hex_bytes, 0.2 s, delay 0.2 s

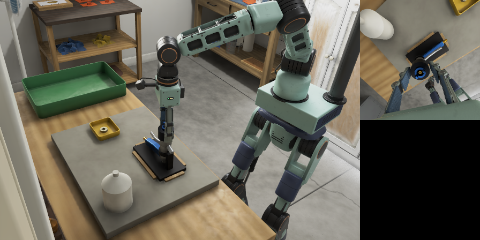R -16 664 879, 0 100 0, -23 0 97, 60. Base. Camera 1698, 3 58 82, 100 -4 0

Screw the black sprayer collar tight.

7FF7FC80080280548588D800800800
